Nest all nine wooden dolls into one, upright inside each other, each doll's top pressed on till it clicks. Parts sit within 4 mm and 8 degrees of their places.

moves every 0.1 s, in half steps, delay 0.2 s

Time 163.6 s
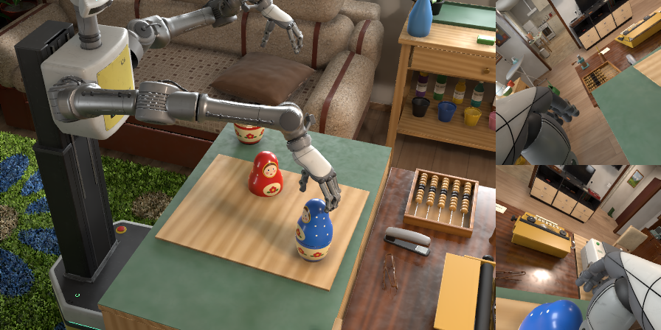C537 R547767566500600500569500427085t510500634i525602636m506602635r489603632e442704582 L528743738500600500404500529104t509510633i525388635m506387635r489387631e473744812

R496552499i500499500m500498500r500499500
R496534499t501503500i500496500m500495500r500496500
R496520501
R496510501i500496500m500495500r500496500
R496506501t501503500i500496500m500495500r500496500
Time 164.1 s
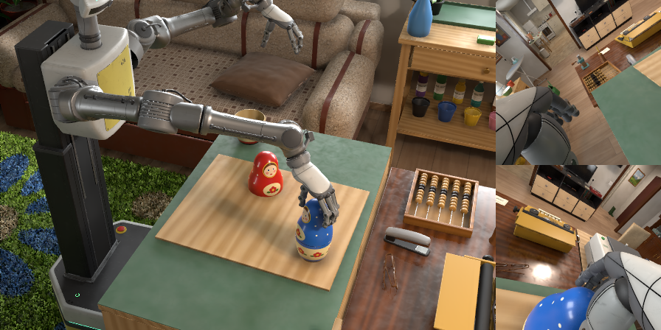C537 R547779566500600500569500427081t511502634i525599636m506598635r489601632e443710581 L528743738500600500404500529104t509510633i525388635m506387635r489387631e473744812

R496506499t501503500i500496500m500495500r500496500
Rt501503500i500496500m500495500r500496500
Rt501503500i500496500m500495500r500495500
Rt500499500i500496500m500500499
Ri500496500m500501500r500495500
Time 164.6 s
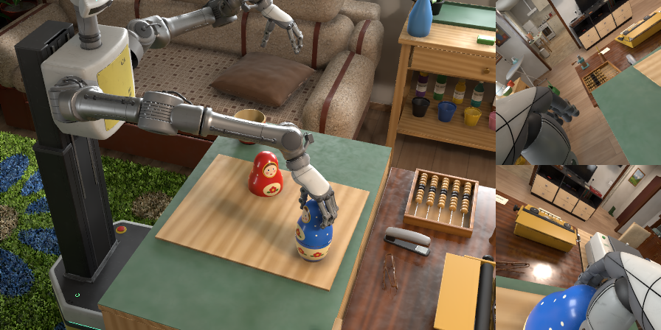C537 R547781566500600500568500427071t511506634i525593636m506592636r489594632e444710581 L528743738500600500404500529104t509510633i525388635m506387635r489387631e473744812

Ri500496500r500495500
Ri500496500r500495500
Rt501513500i500494500m500496500
Rt502528498i499487499m500492499
Rt503539494i499480497m500489498
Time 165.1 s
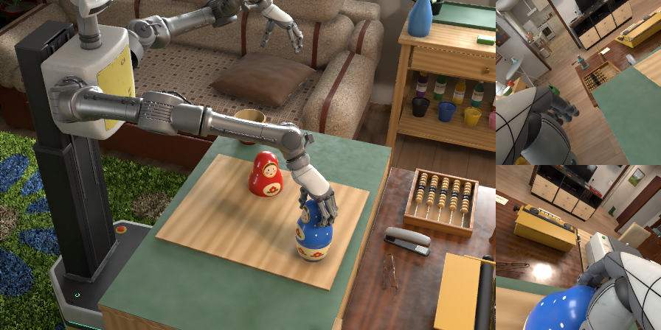C537 R547781566500600500568500427070t511505634i525589636m506592636r489587632e444710581 L528743738500600500404500529104t509510633i525388635m506387635r489387631e473744812

Rt502537494i498479497m500489498
R498502499t502538493i498476495m500486497r500498500
R499506497502500501500t502537493m500485497r500497500
R499510497t502538493
R498514499t502539493i498477496m500486498r500495499
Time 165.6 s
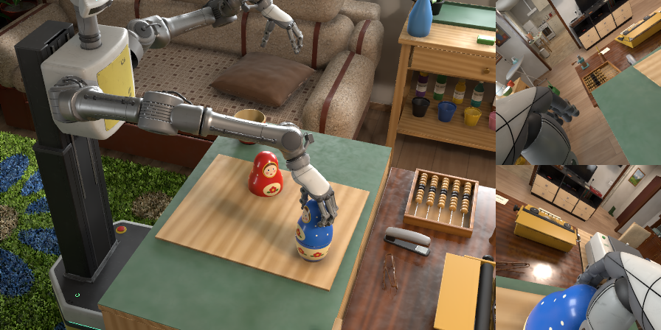C537 R547781566500600500569500427065t512509634i525588635m506591635r489586632e444710581 L527743738500600500404500529104t509510633i525388635m506387635r489387631e473744812

R496520501t503539493m500487498r500495499
R496524499t503540492
R496524499t503540492
R498520499t502540493
R498504499t502540493
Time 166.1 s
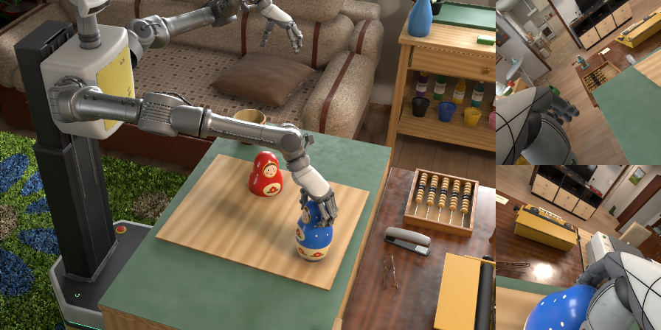C537 R547782566500600501568501427065t512508634i525587635m506590635r489584631e444712581 L527743738500600500404500529104t509510633i525388635m506387635r489387631e473744812

R498482499t502540493
R496464499t502540493
R496450501t502540493
R493460502t502540493
R493480502t502540493
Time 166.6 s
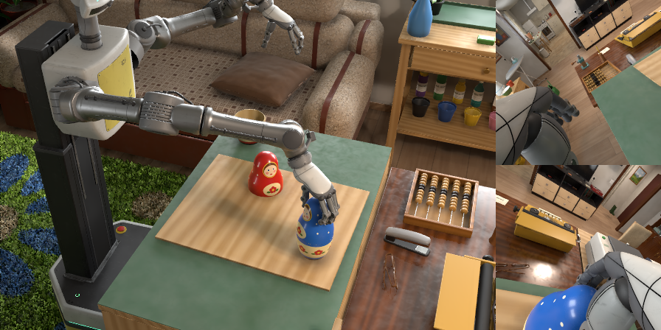C537 R548778566499600501569501427065t512508634i526587635m506590635r489583631e444710581 L528743737500600500404500529104t509510633i525388635m506387635r489387631e473744812

Rt502540493
Rt502540493
Rt502540493
Rt502540493
Rt502540493
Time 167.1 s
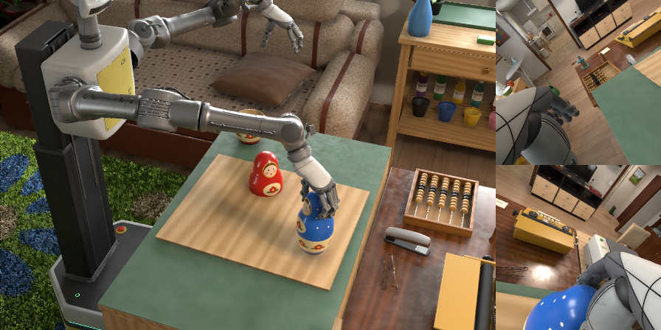C537 R547774566499600501568501427065t512508634i526587635m506590635r489583631e443708581 L528743738500600500404500529104t509510633i525388635m506387635r489387631e473744812

Rt502540493
Rt502540493
R497498501t502540493
R497476503500498500500t502540493
R495448509500494500500t502540493
R492424529498488499500t502540493
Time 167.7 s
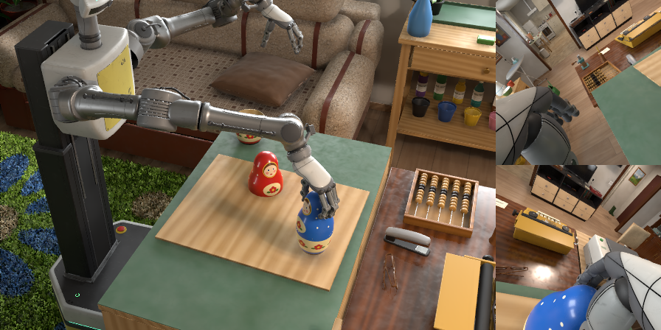C537 R547774566499600501568501427065t512508634i526587635m506590635r489583631e443708581 L528743738500600500404500529104t509510633i525388635m506387635r489387631e473744812

R490418556500484500500t502540493e493452519
R489428583500484500500t502540493
R489448600500484500500t502540493
R490468611500482500500t502540493
R489480613500482500500t502540493
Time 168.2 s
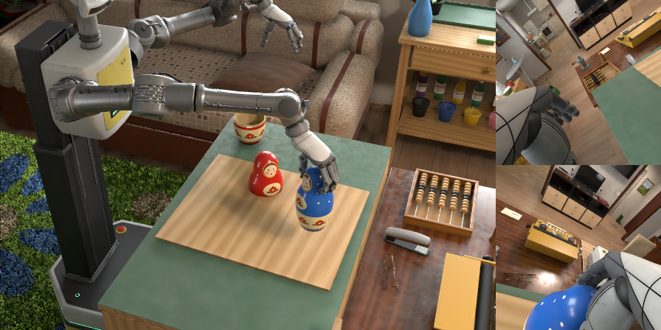C537 R546757576500600500576501435065t512508634i526587635m506590635r489583631e440697583 L527743738500600500404500529104t509510633i525388635m506387635r489387631e473744812

R486488616500482500500t502540493
R486494616500482500500t501540493
R484496615502482501500t501540493
R480500616502484501500t501540493e512482543
R476500615500484500500t501540493e510480544
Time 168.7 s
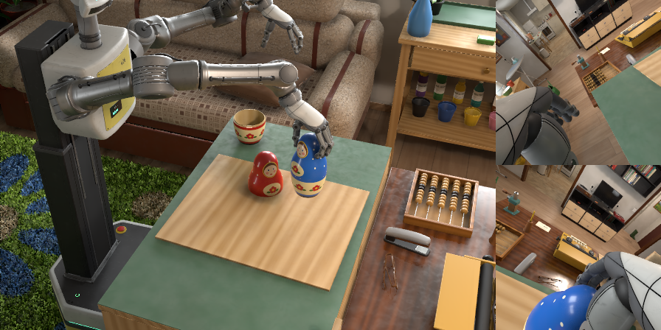C537 R544752606500600500585500447065t512508634i526587635m506590635r489583631e440689590 L528743738500600500404500529104t509510633i525388635m506387635r489387631e473744812

R472498613500482500500t501540493i497477496e510482542
R468496612502482501500t501540493e509482539
R463498610502482501500t501540493
R459498608500484500500t501540493
R457498608500484500500t501540493
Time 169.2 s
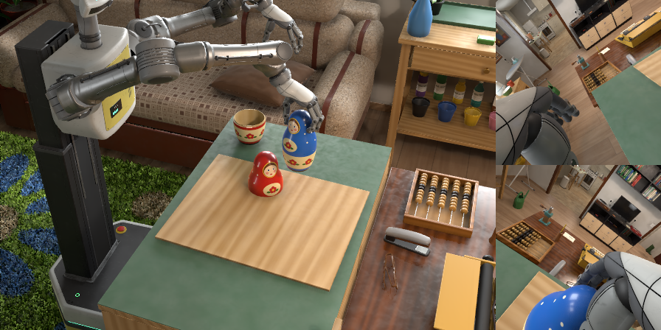C537 R539752636500600500592500461065t512508634i525588635m506590635r489583631e442683601 L528743738500600500404500529104t509510633i525388635m506387635r489387631e473744812

R453498606t501540493
R449500605t501540493
R446500604t501540493e501476568
R444498603t501540493
R443498601t501540493
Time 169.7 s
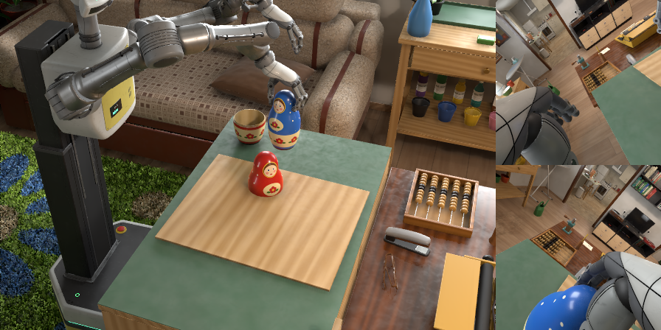C537 R528752664500600500596500471065t512508634i525588635m506590635r489583631e443678613 L528743738500600500404500529104t509510633i525388635m506387635r489387631e473744812

R441498600t501540493
R441502600t501540493
R441504600t500540493
R441508598t500540493
R443510594t500540493e493496578
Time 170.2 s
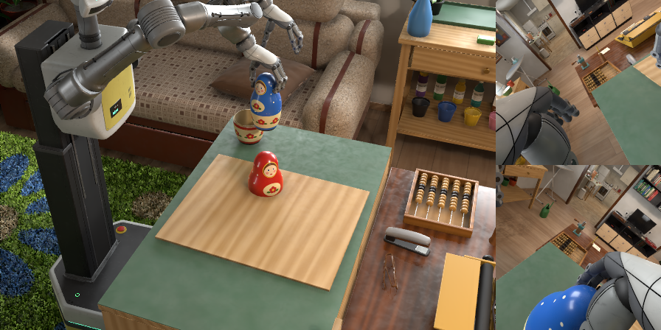C537 R514752691500600500596500471065t512508634i525588635m506590635r489583631e442672631 L528743738500600500404500529104t509510633i525388635m506387635r489387631e473744812

R454516575t500540493
R467522550t500540493e505512540
R484516522t500540493e512516515
R494508504t500540493
Rt500540493
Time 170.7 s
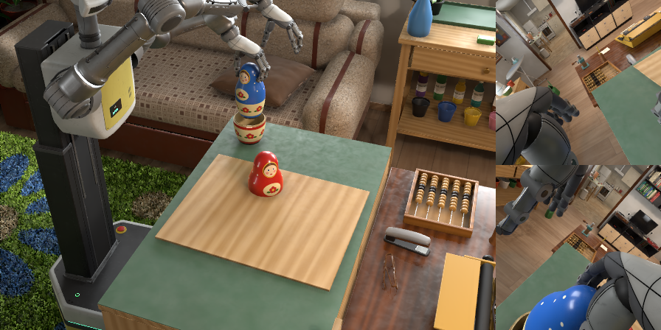C537 R502756713500600500596500471065t512508634i525588635m506590635r489583631e441672649 L527743738500600500404500529104t509510633i525388635m506387635r489387631e473744812

Rt500540493r501496500
Rt500540492
Rt500540492
R496498499t500540493r501497499
R497496497t500539493
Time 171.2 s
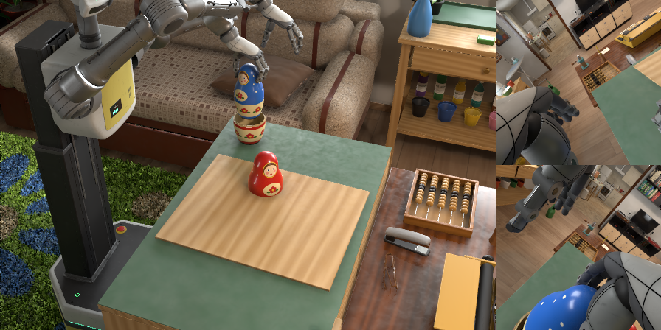C537 R502757714500600500596500471065t512508634i525588635m506590635r489583632e441673649 L528743738500600500404500529104t509510633i525388635m506387635r489387631e473744812

Rt499539492
Rt499540492r500496499
Rt499540492
Rt499539493m501487498
Rt499539493
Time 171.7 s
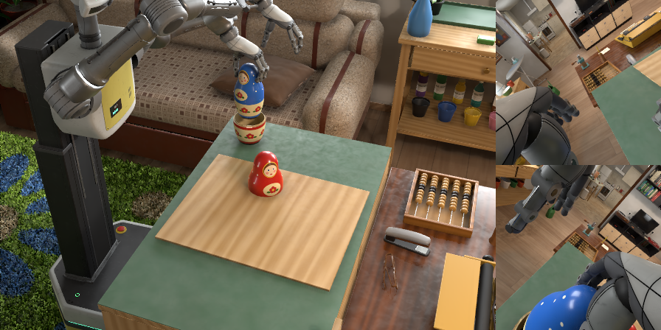C537 R502756714500600500596500471065t512508634i525588635m506590635r489583631e441672649 L528743738500600500404500529104t509510633i525388635m506387635r489387631e473744812

R497510497t499539492
R498528495t499539492
R498548495t499539492
R499564496t499539492e528538499
R499570497t499539492e535548498
